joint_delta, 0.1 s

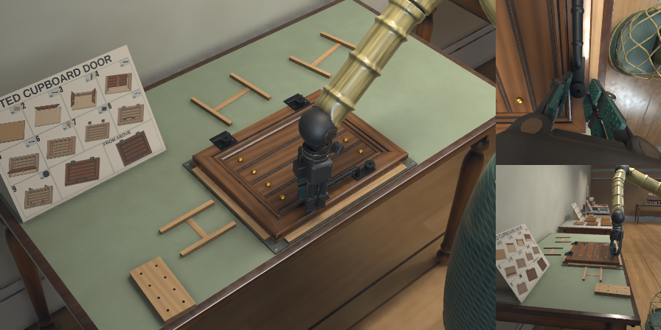R joints 119 8 50 116 -73 -49 17, 564 96 62, -1 0 -100, -96 28 0, 31. Torso joints 611. Base. Camera -282 962 1361, 56 -44 -70, -61 -79 1

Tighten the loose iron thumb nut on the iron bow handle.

R479516522500476472252500 B500500500
